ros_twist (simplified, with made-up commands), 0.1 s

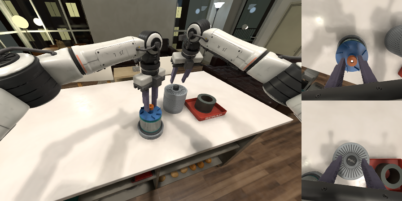R 670 -209 208, 36 2 -93, 6 -100 0, 58. L 507 -38 166, 0 -1 -100, 66 -75 0, 38. Base. Head -5 38. Camera 156 -8 475, 78 -7 -62, -9 -100 0

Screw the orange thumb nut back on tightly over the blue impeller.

right_twist: {linear: {x: 0.000, y: 0.000, z: 0.000}, angular: {x: 0.00, y: 0.00, z: 0.00}}
right_gripper: {position: 0.058}
left_twist: {linear: {x: 0.000, y: 0.000, z: 0.000}, angular: {x: 0.00, y: 0.00, z: 0.00}}
left_gripper: {position: 0.021}
cmd_vel: {linear: {x: 0.000, y: 0.000}, angular: {z: 0.00}}
head: {pan: 0.00, tilt: 0.00}
